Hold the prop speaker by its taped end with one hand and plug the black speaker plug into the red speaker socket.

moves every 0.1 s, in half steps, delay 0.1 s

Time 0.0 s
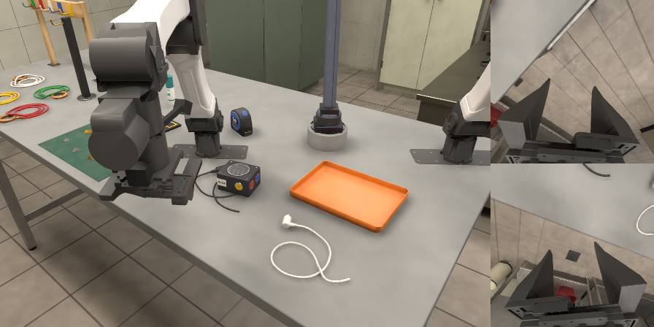C532 R465594383502600502599499489075 L611596368499600501600501490075

hold
R500498508502504498500 L492498502498504502500
R499496518502510496500 L480496505494512506500
R496498532506518492500 L459496516491524510500
R493502550513528489500 L436498529489538515500
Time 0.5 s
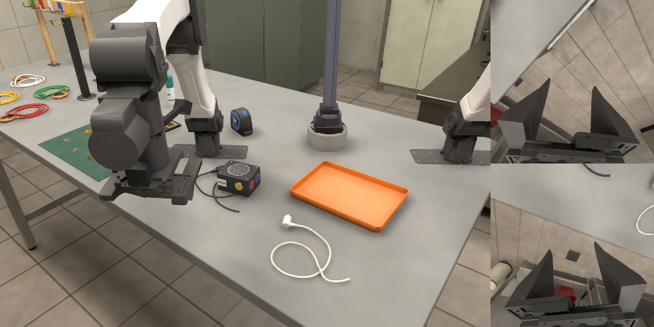C532 R465594383502600502599498488075 L610596367499600501599501489075

R487500559515536487500 L410492541487550519500
R485496561513540487500 L391488546483556523500
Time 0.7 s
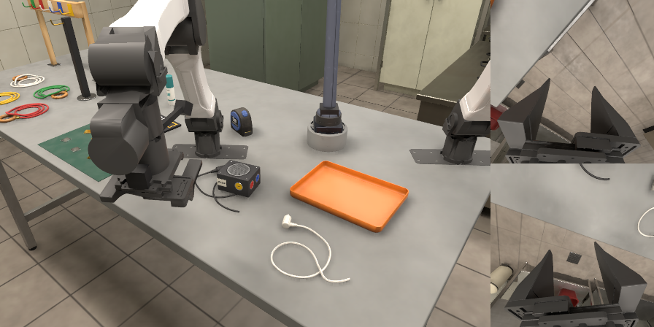C532 R464595386504600506599497484075 L607597370497600501598503483075

R485494561513542487500 L379488550481560523500
R487494559513542487500 L373492553483560525500
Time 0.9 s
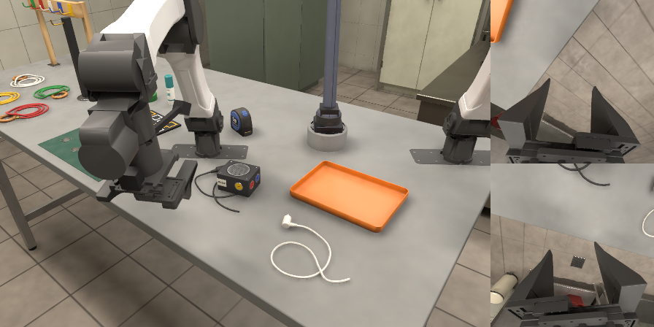C532 R462596390507599509597496475075 L599597374493600500595506470075

R489494558513542487500 L365494559485556523500
R489496556513542487500 L359494563487550525500
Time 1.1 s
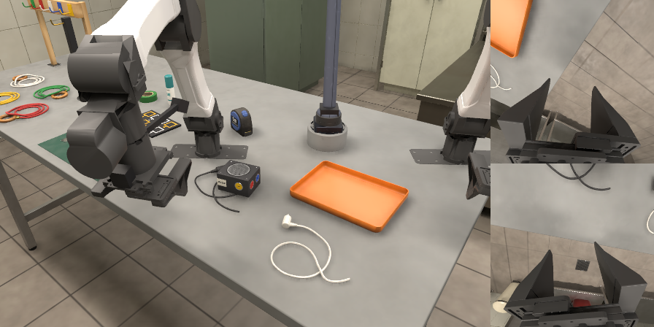C532 R461597393510599512594495467075 L591596378489599498590509458075

R489496554513540487500 L354492564487546523500
R491496552513538487500 L354490564487544523500
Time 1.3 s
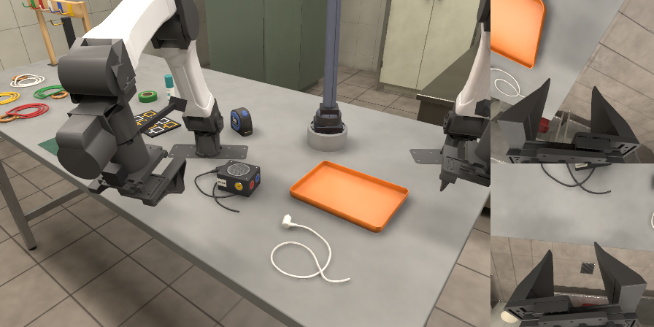C532 R459598397513598514591494458075 L581597383484599498584512446075

R493494550511536489500 L353492562489542523500
R496494546511534489497 L351496560491540522500
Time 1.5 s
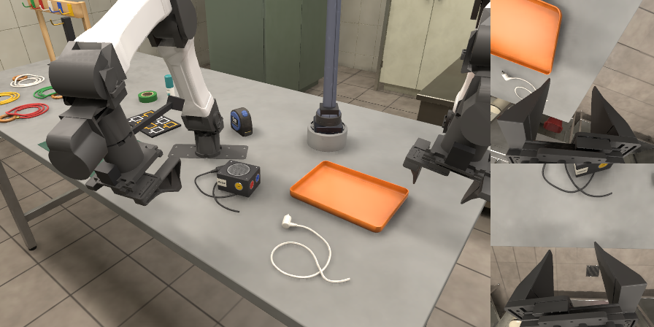C532 R458598400517597516587493451075 L571596387480598497576514436075

R498494546511534489500 L351500562493538520500
R496494544509534488494 L352498566493536520500
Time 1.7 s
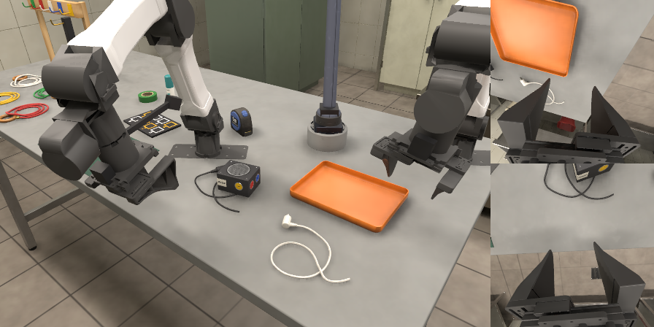C532 R457599403520596518583493445072 L561596392476597498568515428075

R496494544509534488500 L346498566493536520500
R496496544511534489495 L342500564493538520500
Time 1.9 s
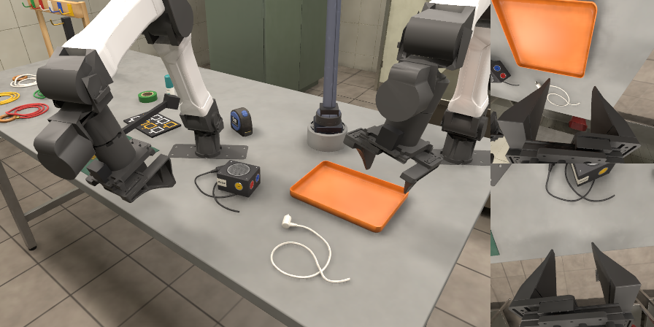C532 R456599406523595519579493439066 L552596397473596499560516421075

R496496540511534491500 L342500564493540520500
R496496538511534491495 L349500562493542520500
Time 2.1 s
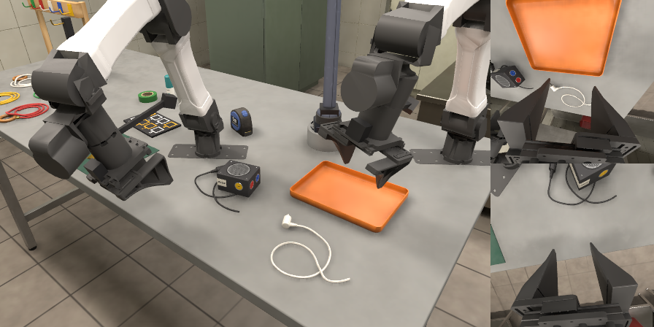C532 R455600409527594520574493433061 L542596402470595500551516415075

R496496540511534491500 L350500566493544520500
R494496544511536489494 L350502570491546520500
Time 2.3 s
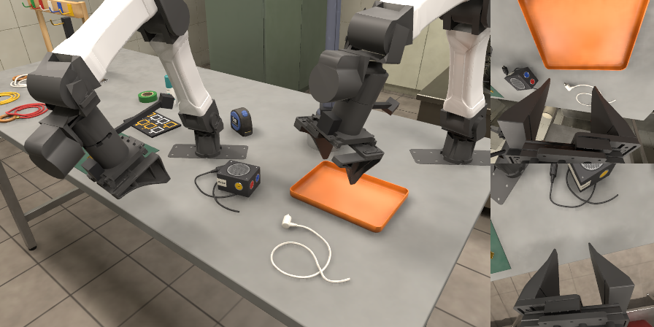C532 R454601411530593521570494428056 L532596407466594501542516411075

R492496548511538489500 L354504574493552518500
R491498552513540487495 L362510581493556514500
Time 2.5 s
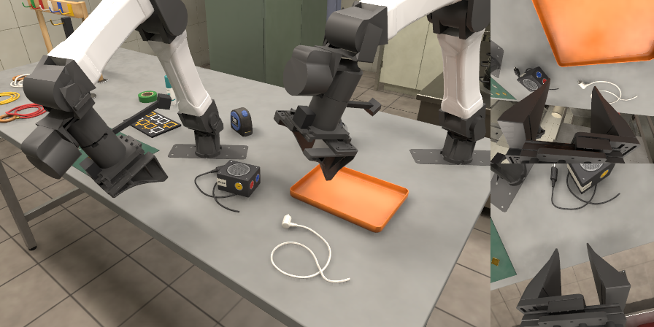C532 R453601414533592521564495423050 L522596412463593503532516407075

R491502554515542485500 L374512578493558512500
R491506554519542483495 L390516572493560512500
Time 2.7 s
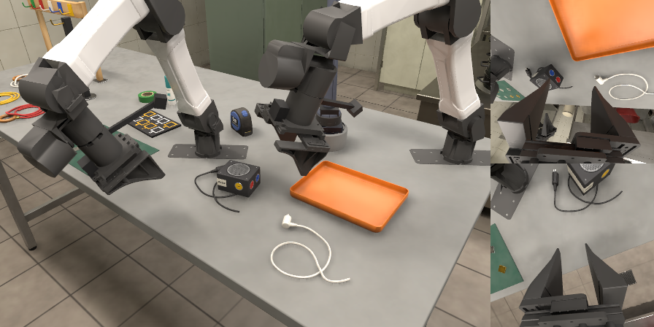C532 R451602417537590521557496418045 L512596417459591505520515403075

R495508548519538483500 L407516563493560512500
R498508536517530485494 L419516552493560516500
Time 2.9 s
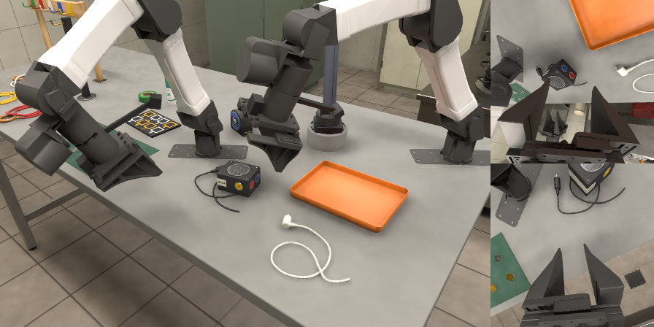C532 R449603421542588521549497413040 L503596422457590509507513401075

R505506524513522487500 L426516542491558518500
L434516533491558520500
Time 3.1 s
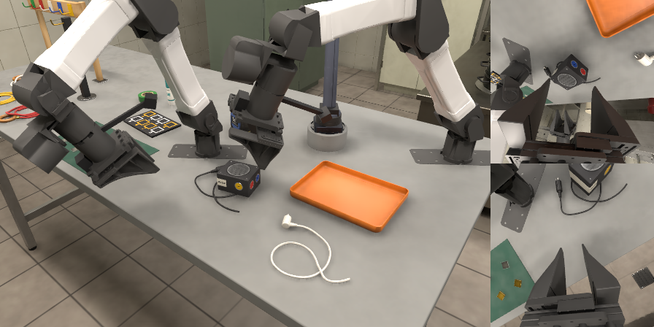C532 R448603424545587520543499410034 L498596425455588512494511401075

L445518527489560521500
L459522524491562522500
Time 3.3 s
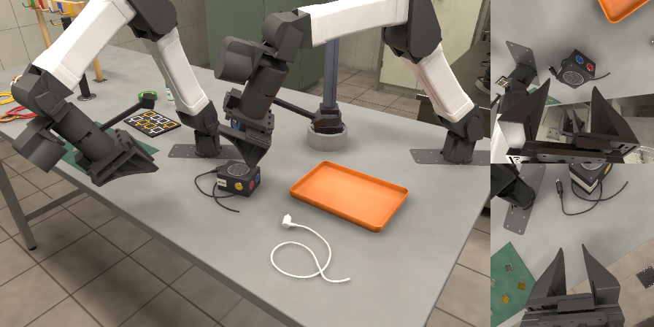C532 R448603424546587520541500409034 L494597427454587516483509402075

L469518520491556520500
R510502507507506490497 L477512515491550518500
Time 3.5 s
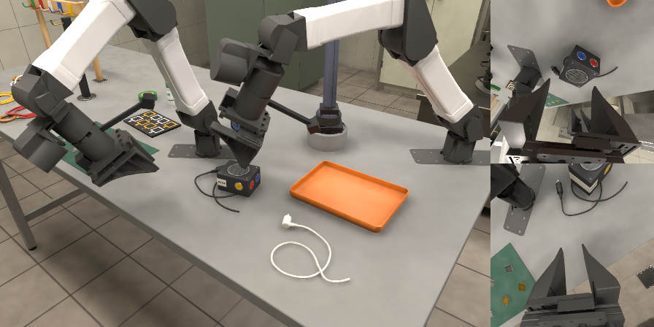C532 R448603424546587520541500409034 L492597428452586519471505404075

R510502507507506490497 L485512513493538514500
hold
